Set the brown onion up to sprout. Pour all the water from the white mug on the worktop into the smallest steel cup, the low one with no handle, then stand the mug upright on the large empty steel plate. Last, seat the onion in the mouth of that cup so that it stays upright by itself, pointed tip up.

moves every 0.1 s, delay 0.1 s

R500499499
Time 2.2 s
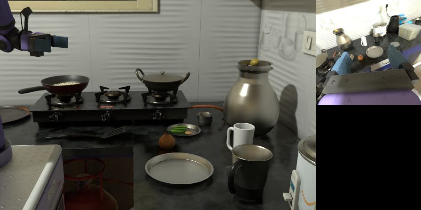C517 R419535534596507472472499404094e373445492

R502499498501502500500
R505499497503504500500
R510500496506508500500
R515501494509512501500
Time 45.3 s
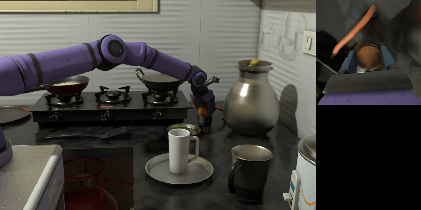C517 R557618620532587538576501435060e458544547

hold
hold
hold
R499500499
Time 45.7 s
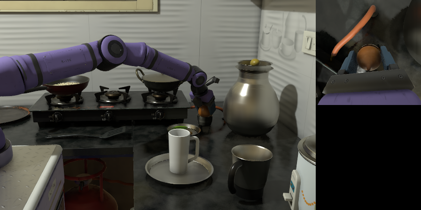C517 R557618620532587538576501435060e458544547

R499502499500499499500
R499503499
R499503499
R499503499
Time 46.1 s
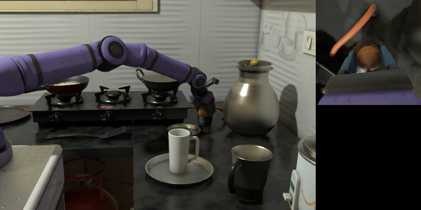C517 R557620620532587538576500435060e458545547

R499498499
hold
hold
hold
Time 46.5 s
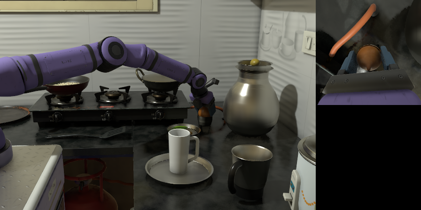C517 R557620620532587538576500435060e458545547

hold
hold
R499498499500500500510
R499498499500500500507
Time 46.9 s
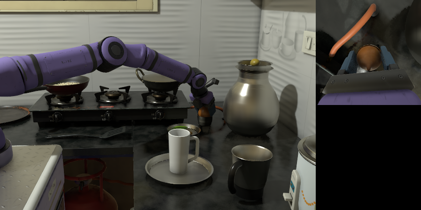C517 R557620620532587538576500435060e458545547

hold
hold
hold
R498494498
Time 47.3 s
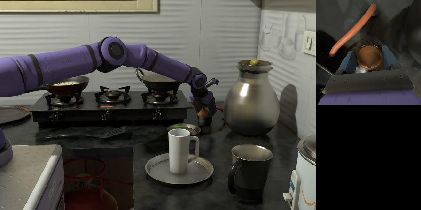C517 R557620620532587538576500435067e458545547

R498489497500500500508
R496480495
R493472492500500500519
R488464487
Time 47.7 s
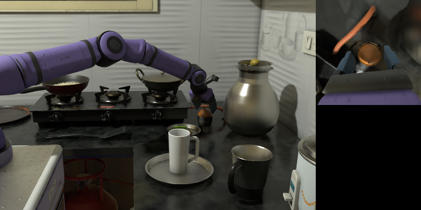C517 R556614619532587538576500435085e457541547

R484463481
R478461475
R474463470
R475466471
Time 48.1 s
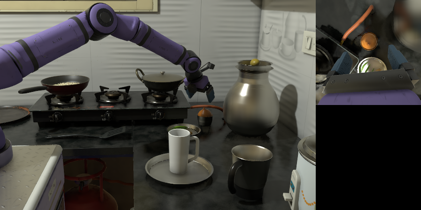C517 R548599610533587538576500435094e450517545

R479471474
R484479480
R489487487
R494492493
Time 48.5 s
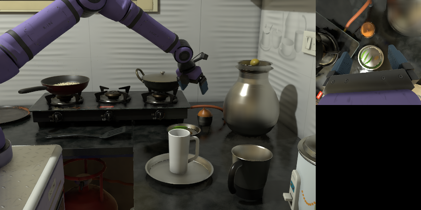C517 R540589600532587538576500435094e443498539

hold
hold
hold
hold
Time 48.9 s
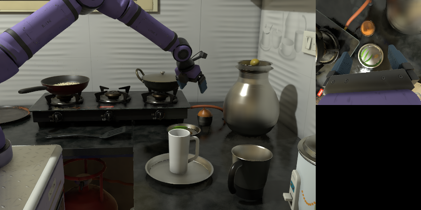C517 R539588599532587538576500435094e442496538

hold
hold
hold
hold
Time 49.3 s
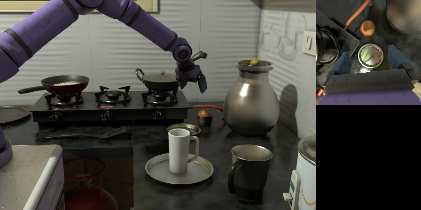C517 R539587599532587538576500435094e442496538

hold
hold
hold
hold
